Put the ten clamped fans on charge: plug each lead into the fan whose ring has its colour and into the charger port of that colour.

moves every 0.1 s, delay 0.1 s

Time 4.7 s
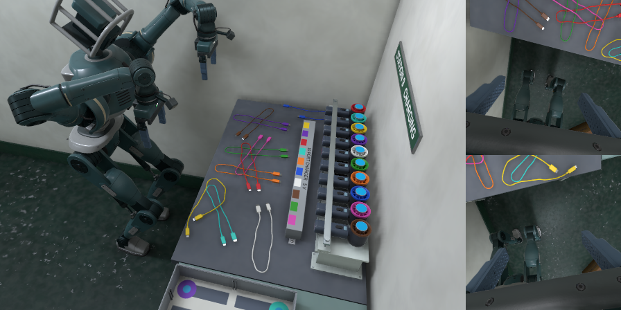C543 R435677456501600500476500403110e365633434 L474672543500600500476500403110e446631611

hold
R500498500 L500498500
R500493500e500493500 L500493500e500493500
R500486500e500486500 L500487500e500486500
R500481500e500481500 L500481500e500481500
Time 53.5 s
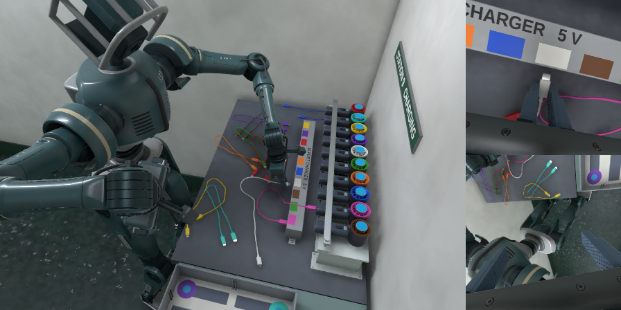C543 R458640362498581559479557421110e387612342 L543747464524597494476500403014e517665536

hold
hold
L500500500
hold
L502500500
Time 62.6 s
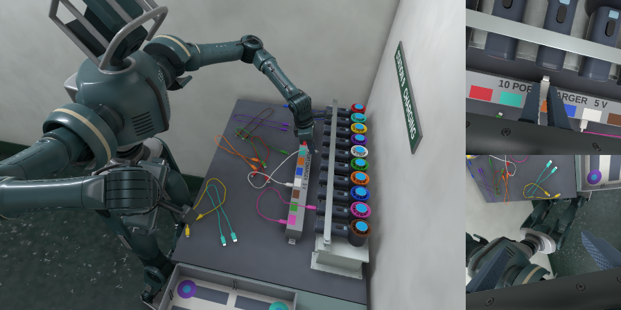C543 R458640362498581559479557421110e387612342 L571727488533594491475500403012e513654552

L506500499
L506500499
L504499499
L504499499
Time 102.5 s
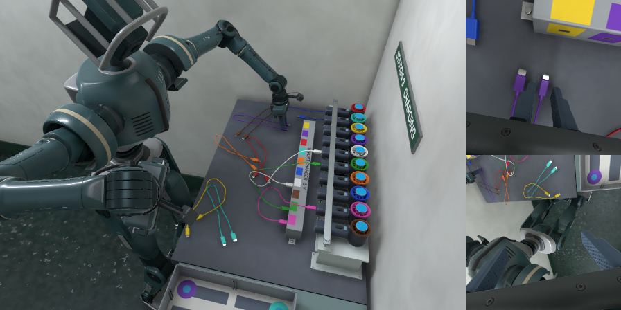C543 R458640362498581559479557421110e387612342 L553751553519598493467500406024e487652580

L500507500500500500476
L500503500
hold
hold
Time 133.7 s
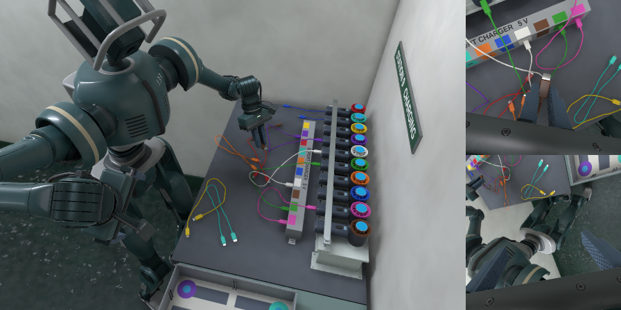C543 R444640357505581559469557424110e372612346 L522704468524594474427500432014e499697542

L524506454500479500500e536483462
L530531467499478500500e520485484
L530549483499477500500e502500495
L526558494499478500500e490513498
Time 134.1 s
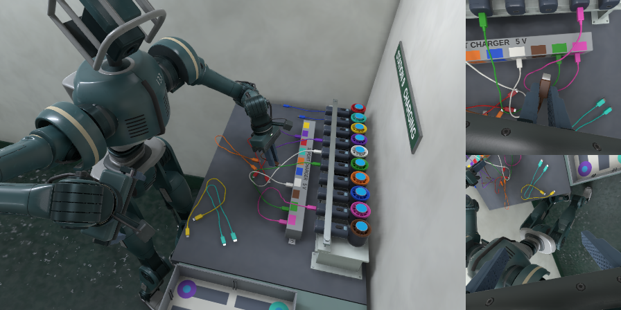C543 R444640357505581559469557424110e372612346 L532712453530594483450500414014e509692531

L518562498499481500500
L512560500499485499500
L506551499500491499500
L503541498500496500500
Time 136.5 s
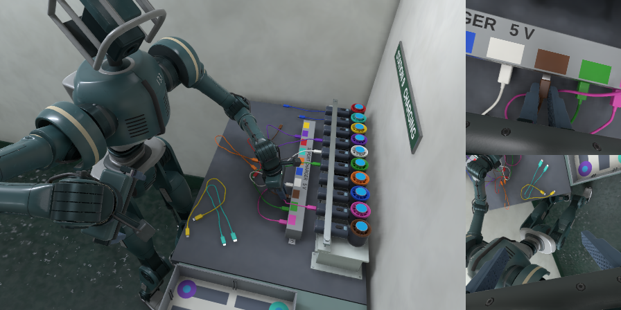C543 R444640357505581559469557424110e372612346 L542747450534594491475500403014e500703526

L509500498
L511500497499500498500
L511500498
L510500498
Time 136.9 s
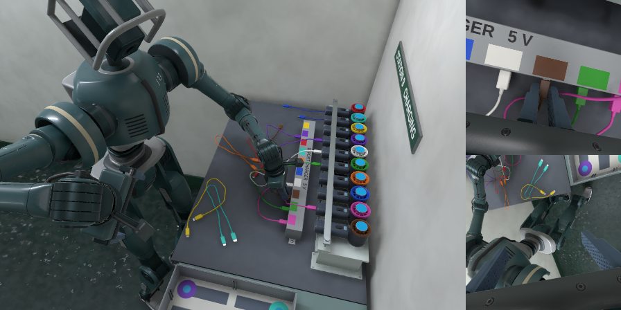C543 R444640357505581559469557424110e372612346 L543747449535593491475500403014e501702525

hold
hold
L505500499499500498500
L501500500499500499500
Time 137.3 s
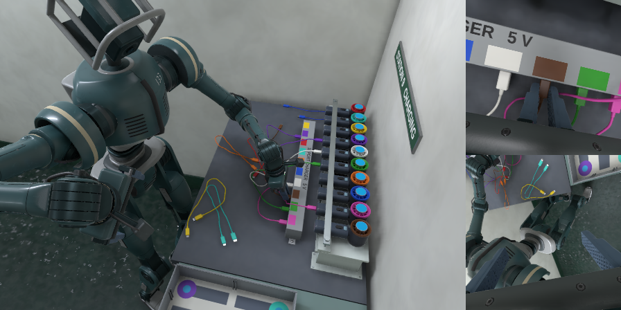C543 R444640357505581559469557424110e372612346 L543747449534594492475500403014e501702524

L500500500
L500500500
hold
hold
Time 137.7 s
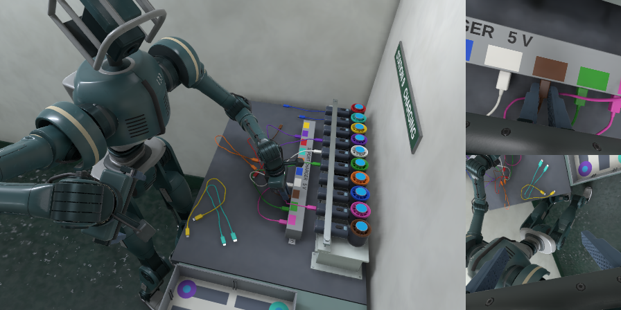C543 R444640357505581559469557424110e372612346 L543747449534594491475500403014e501703525

L500500500500500500510
L500500500500500500507
hold
hold
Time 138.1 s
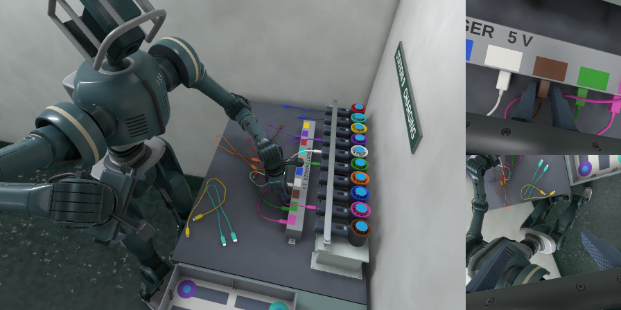C543 R444640357505581559469557424110e372612346 L543747449534594491475500403021e501703525

L500499500
L497491501
L494480502500499500500
L490464507500495500500
L488452516500491501503
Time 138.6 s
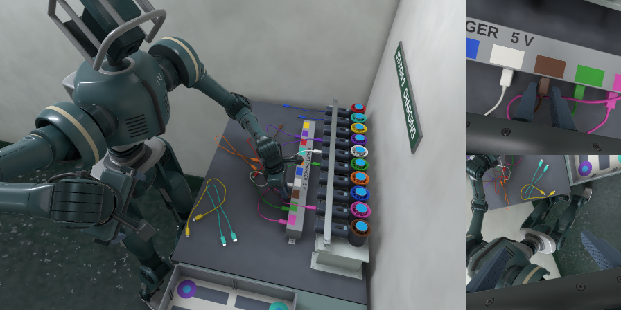C543 R444640357505581559469557424110e372612346 L542741450534593491477500403021e501701526

L491457535501485502500
L496469553501480503500e500489530
L502485564500477503500
L507497568500476503500
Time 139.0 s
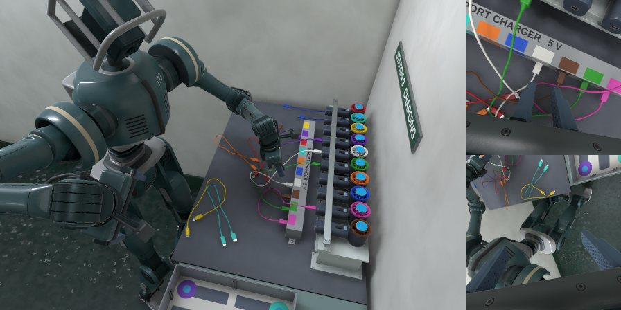C543 R444640357505580559469558424110e372612346 L539724467533594500500499400024e501697538

L508502570500476503500
L508502570500476502500
L508503569500477502500
L508503568499477503500
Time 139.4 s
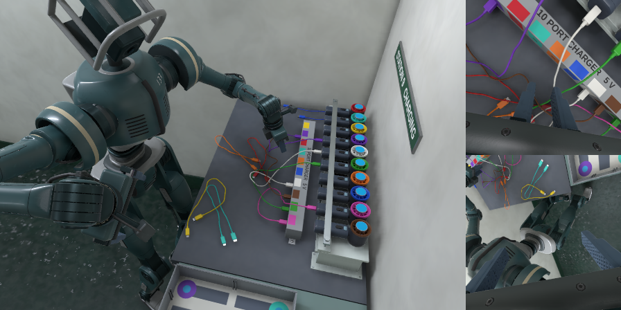C543 R444640357505580559469558424110e372612346 L543725497528596510536499407024e492690558

L508502568499476502500
L508502568499476502500
L508502568499477502500
L508504568499477502500
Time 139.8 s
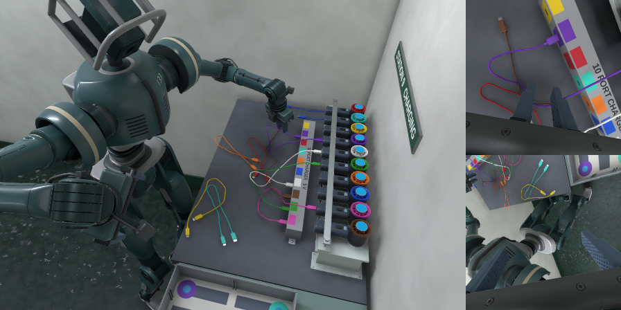C543 R444640357505580559469558424110e372612346 L547726527519597516566500425024e482684570

L507514565499477501500
L506525558499478501500
L503537541499481501500e491509497
L502542522499486501500
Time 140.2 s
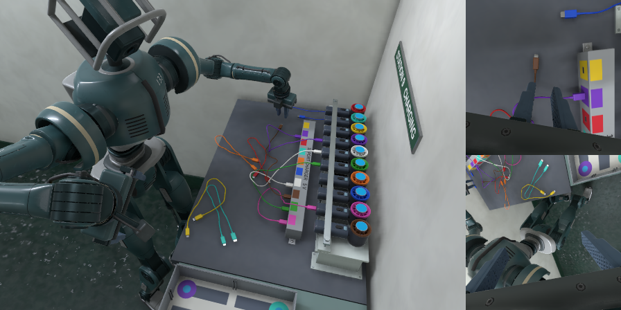C543 R444640357505581559469558424110e372612346 L550732551512597519585500448024e476686572

L501536509500493500500
L500523502
L499510499
L500503499500500500500
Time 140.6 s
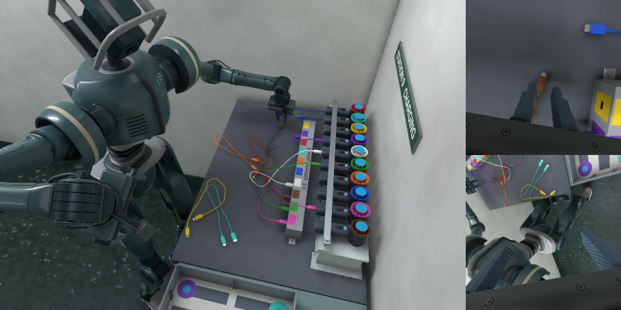C543 R444640357505581559469557424110e372612346 L550747557509598520591500459024e474690570

hold
hold
L499507501
L499513502
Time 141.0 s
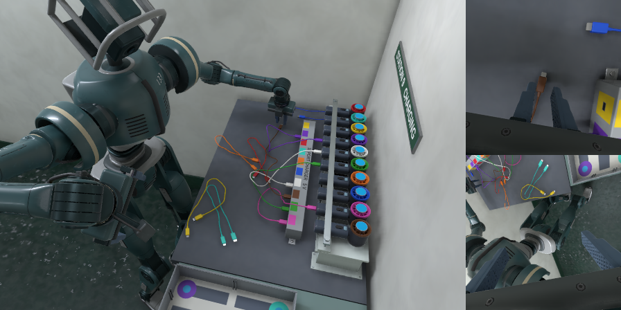C543 R444640357505581559469557424110e372612346 L550747557509598520591500459024e474690569

L500516502501501500500
L500515501
L500511501
L500507500500500500476
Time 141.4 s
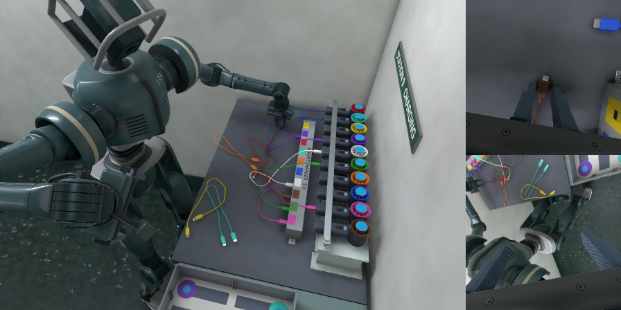C543 R444640357505581559469557424110e372612346 L550753557509597520591500459024e474692568

hold
hold
hold
hold
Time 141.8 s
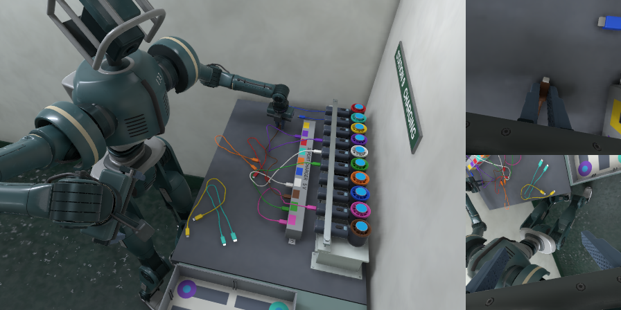C543 R444640357505581559469557424110e372612346 L550755558509597521591501459012e474692568

hold
L498496496
L493489493499501499500
L478481501500504500500
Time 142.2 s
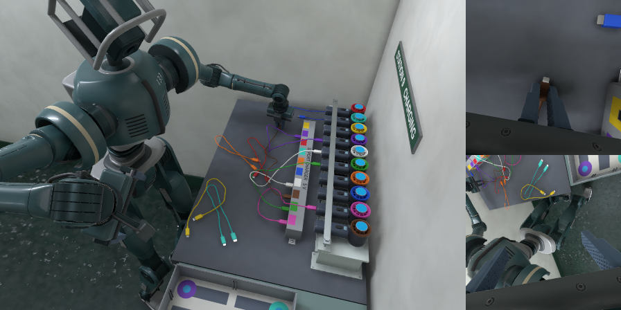C543 R445640357505581559469557424110e372612346 L549753556509597520591500458012e474692568

L463476510500509500500
L450478508500516500500
L444483499501522501500
L449488478501525501500e453486510
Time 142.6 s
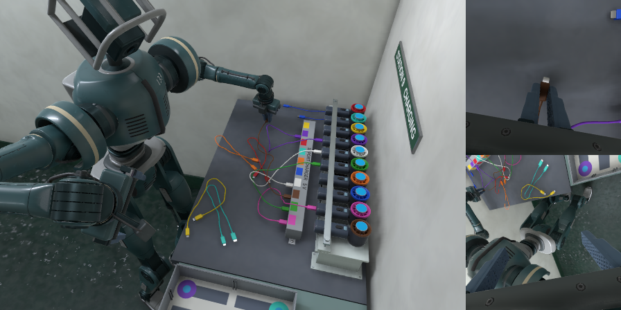C543 R444640357505581559469557424110e372612346 L529743558514597518579500439012e452686577

L458492457500526500500e470488506
L468495444500526500500e491492504
L477497437500526501500
L483499433500527501500
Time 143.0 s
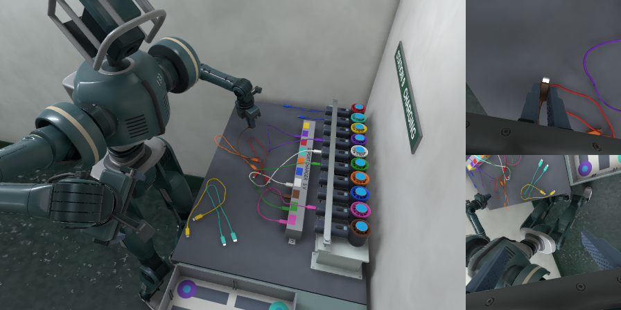C543 R444640357505581559469557424110e372612346 L514740537520597512550500414012e446683579

L486500432499527500500
L488500431499527500500
L489499432500526500500
L490499432500526500500
